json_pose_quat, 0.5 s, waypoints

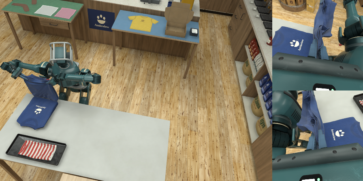R 264 -277 1121, 1 82 -57, 100 -1 0, 7. L 261 -73 1119, 0 -82 -57, -100 -1 1, 7. Base. Camera 1473 888 2618, -66 -6 -75, -18 98 7
{"right": {"position": [0.264, -0.277, 1.121], "rotation": [0.327, -0.630, -0.623, -0.328], "gripper": 0.007}, "left": {"position": [0.261, -0.073, 1.119], "rotation": [0.330, 0.629, -0.623, 0.328], "gripper": 0.007}, "base": [0.000, 0.000, 0.000]}

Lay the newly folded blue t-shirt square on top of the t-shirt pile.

{"right": {"position": [0.262, -0.277, 1.122], "rotation": [0.328, -0.631, -0.622, -0.328], "gripper": 0.000}, "left": {"position": [0.260, -0.072, 1.120], "gripper": 0.000}, "base": [0.014, 0.000, 0.000]}
